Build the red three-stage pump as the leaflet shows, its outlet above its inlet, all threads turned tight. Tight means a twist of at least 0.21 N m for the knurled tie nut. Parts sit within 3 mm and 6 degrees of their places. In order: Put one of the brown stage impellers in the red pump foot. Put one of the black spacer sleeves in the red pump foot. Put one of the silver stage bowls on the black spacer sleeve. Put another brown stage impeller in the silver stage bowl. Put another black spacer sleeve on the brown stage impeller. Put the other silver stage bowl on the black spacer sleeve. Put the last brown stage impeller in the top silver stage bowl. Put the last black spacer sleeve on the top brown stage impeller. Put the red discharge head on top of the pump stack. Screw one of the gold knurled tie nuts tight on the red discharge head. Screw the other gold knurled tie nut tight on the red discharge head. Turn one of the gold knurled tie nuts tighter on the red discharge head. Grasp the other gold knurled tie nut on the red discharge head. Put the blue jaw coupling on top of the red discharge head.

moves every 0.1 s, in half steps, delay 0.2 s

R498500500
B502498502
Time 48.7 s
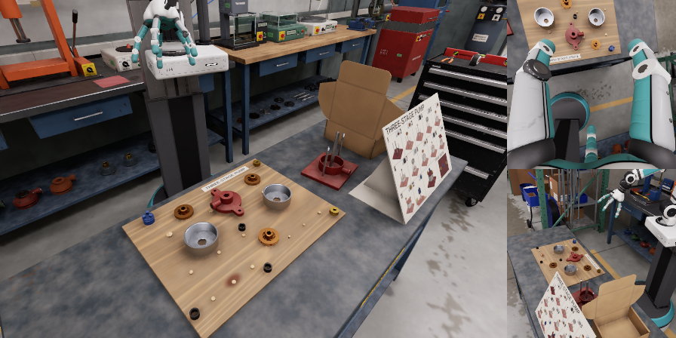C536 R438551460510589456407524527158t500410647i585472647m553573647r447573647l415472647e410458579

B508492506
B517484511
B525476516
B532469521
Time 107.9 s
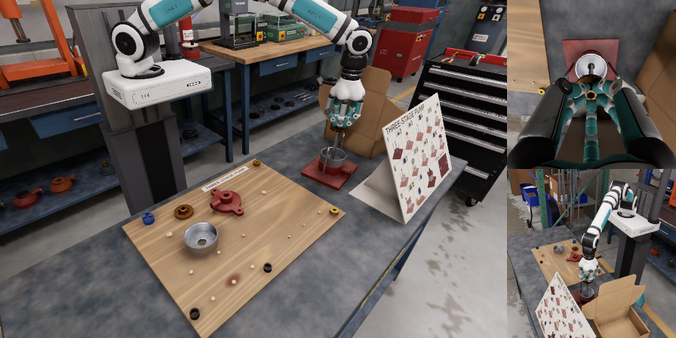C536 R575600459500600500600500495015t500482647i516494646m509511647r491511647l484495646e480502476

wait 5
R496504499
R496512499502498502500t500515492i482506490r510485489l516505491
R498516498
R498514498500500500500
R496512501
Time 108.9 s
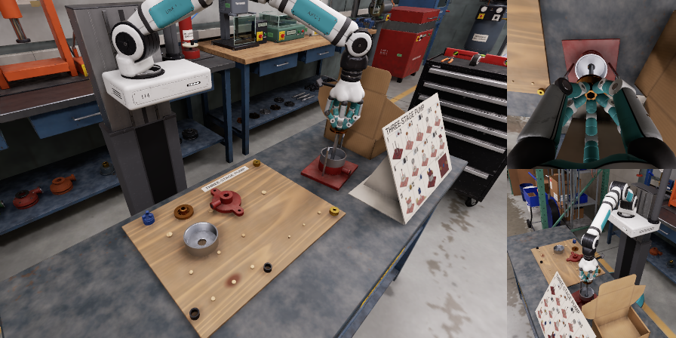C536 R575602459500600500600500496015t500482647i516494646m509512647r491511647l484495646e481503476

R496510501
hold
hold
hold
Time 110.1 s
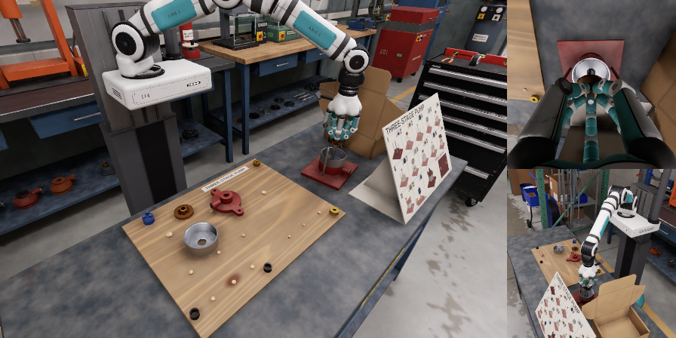C536 R575614459499600500600501496015t500482647i516494647m509512647r491511647l484494646e483508476

R496554501
R498544500
R498532498
R496520499
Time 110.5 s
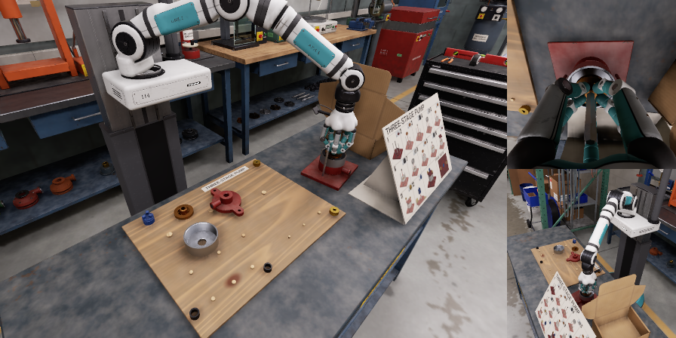C536 R575627459499600500600501496015t500482647i516495647m509512647r491511647l484494646e486515475

R496510501
hold
hold
Ri482505489m491484490r511485490l516505490
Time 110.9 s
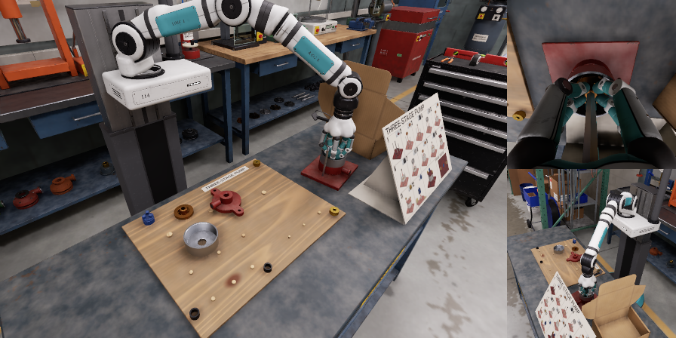C536 R575632459500600500600500496015t500482647i516495647m509512647r491511647l484494646e487518475

hold
Rt500508496i490502495m495492495r506492495l508503495
R498496498500502500500t500499500i499500500m499500500r500499500l500499500
Ri501500500m500500499r499500500
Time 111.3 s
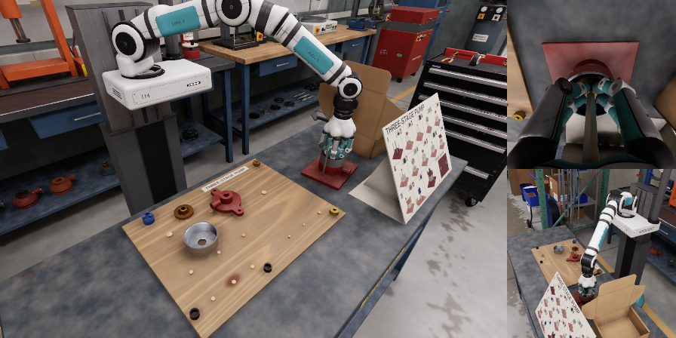C536 R575632459500600500600500496015t500482647i516494647m509512647r491511647l484495646e487518475

Rm500500499l499500500
Rt500500499i500500499m501500499r500501499
R496498501t500499499i501500499m501501499r500501499l499500499
Rt500495499i504499499m503504499r497504499l496499499
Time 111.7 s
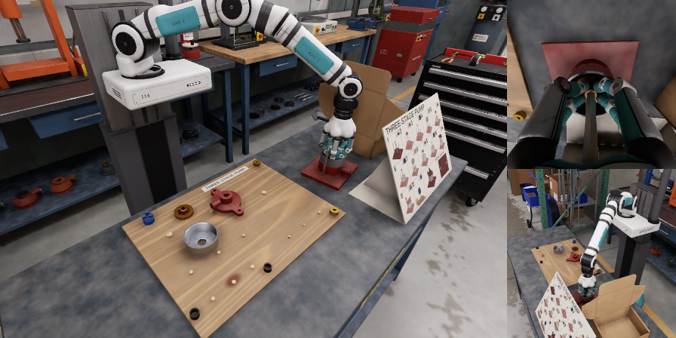C536 R575632458500600500600500495019t500480647i518494647m510513647r490513648l483494647e487519475

Rt500494500i506498500m505507500r495507500l494498500
Rt500497500i507498500r496506500l493498501
R498494500m504506502r496506501l493498502
R498476500t500497500i509497500m505508501r495508500l490497501
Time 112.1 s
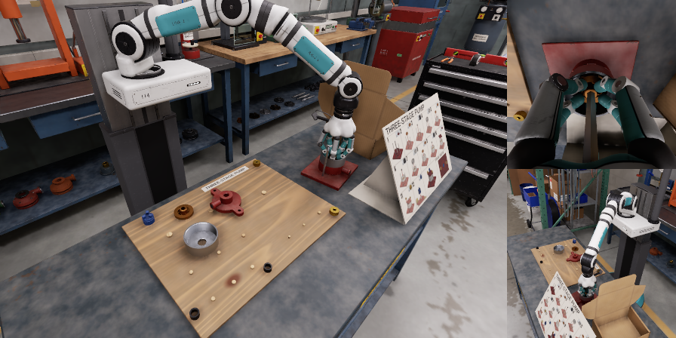C536 R575631458500600500600500495028t500475646i521493646m512516645r488516646l480493645e487518475

R498450500t500493500i511496500m507511500r493511500l487496500
R496426501t500490500m506509500r494509500l490497500
R496416499t500491500i507498500m505507500r495507500l493498500
R496412499m503503500l498499500
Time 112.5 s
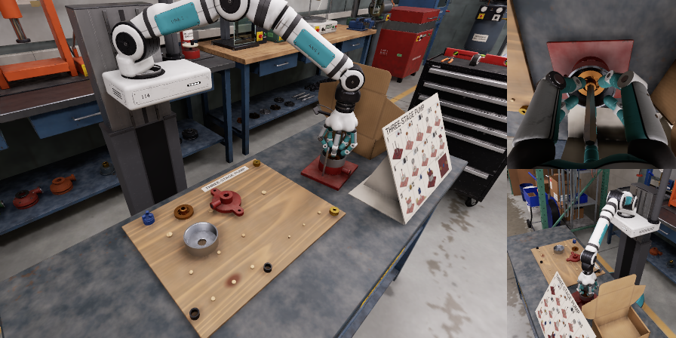C536 R575624459500600500600500495046t500470646i531490646m519526646r482525646l468490646e486515475

R493414495i502500501m501501500
R482424477500502500500
R469440456500506498500
R454470433498508490500i499500500
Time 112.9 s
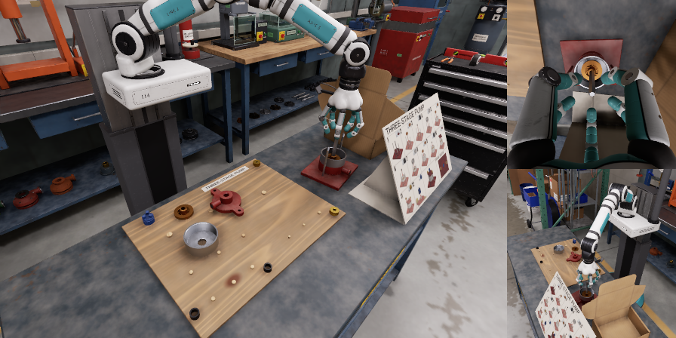C536 R574605458500600500600500495059t500463646i536488646m522530646r478530646l465488646e482505476

R444498418496508481500
R440514415492508475500
R440520417489510472500
R440526417487510470500
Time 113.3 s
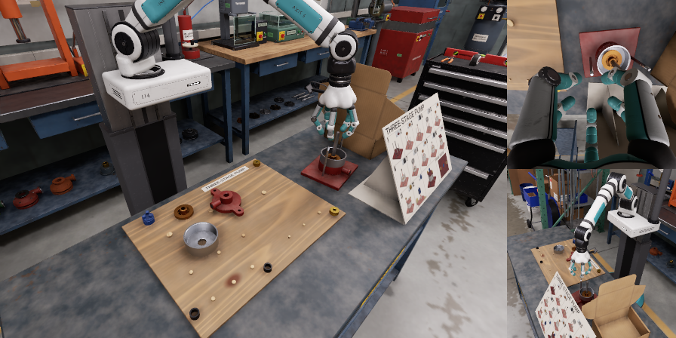C536 R565601442510599497599489489059t500463646i536488647m522530646r478530646l465488646e473493471

R442528417485508471500
R442528419484508475500
R442528419485510481500
R444530418491510490500
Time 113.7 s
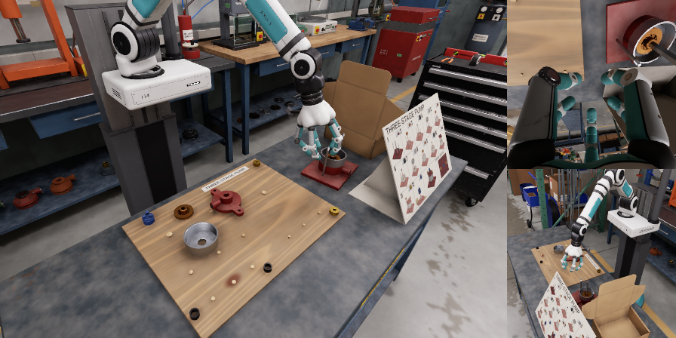C536 R552607423531594486593467485059t500463646i536488647m522530646r478530646l465488646e462483465

R446528416495510497500
R444528416497510503500
R444528416497510505500
R446526416497510505500
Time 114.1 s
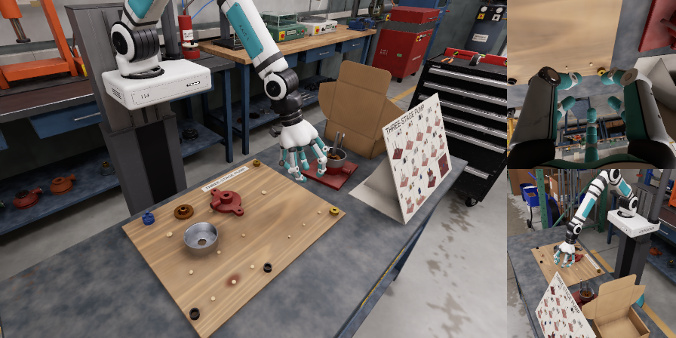C536 R540614405536591478589460480059t500463646i536488647m522530646r478530646l465488646e458483458

R444528416497510505500
R444528416499510504500
R444528416499510504500
R444528416499510504500
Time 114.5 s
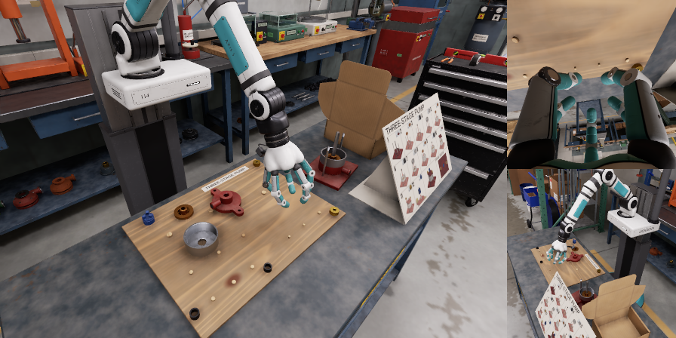C536 R528621386530592474589463474059t500463646i536488647m522530646r478530646l465488646e456488448

R444528418498510502500
R447526422497510503500
R453524429496508501500
R463516447496506499500
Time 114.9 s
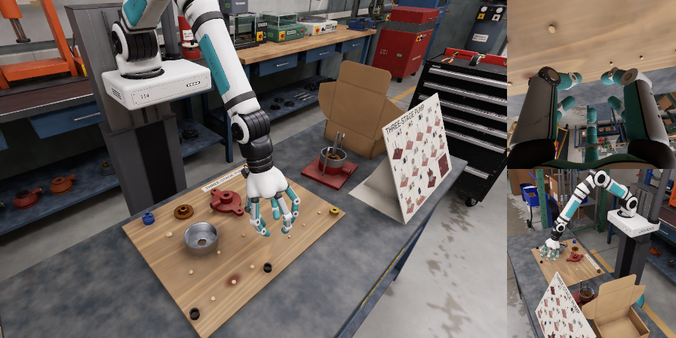C536 R516628367526592472588465467059t500463646i536488647m522530646r478530646l465488646e453494438

R474510467496504499500
R486504485
hold
hold
